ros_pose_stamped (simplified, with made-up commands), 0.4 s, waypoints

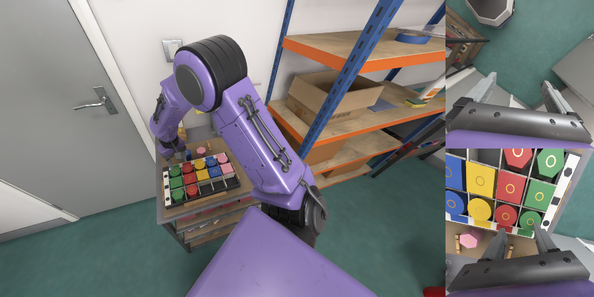R 516 -250 856, -1 0 -100, 13 99 0, 56. L 429 402 1100, 0 0 -100, 0 100 0, 94. Base. Head -50 47. Camera 101 -62 1380, 44 -53 -73, -77 -64 0
right_pose: {position: {x: 0.5165, y: -0.2496, z: 0.8557}, orientation: {x: -0.065, y: -0.998, z: -0.001, w: 0.004}}
right_gripper: {position: 0.0560}
left_pose: {position: {x: 0.4289, y: 0.4022, z: 1.0998}, orientation: {x: 0.000, y: 1.000, z: 0.000, w: 0.001}}
left_gripper: {position: 0.0940}
base: {forward: 0.0000, left: 0.0000, turn_left: 0.000}
head: {pan: -0.881, tilt: 0.812}

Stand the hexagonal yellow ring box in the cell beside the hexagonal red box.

right_pose: {position: {x: 0.6470, y: -0.2870, z: 0.8527}, orientation: {x: -0.107, y: -0.994, z: 0.001, w: -0.001}}
left_pose: {position: {x: 0.4292, y: 0.4021, z: 1.0997}, orientation: {x: 0.000, y: 1.000, z: 0.000, w: 0.000}}
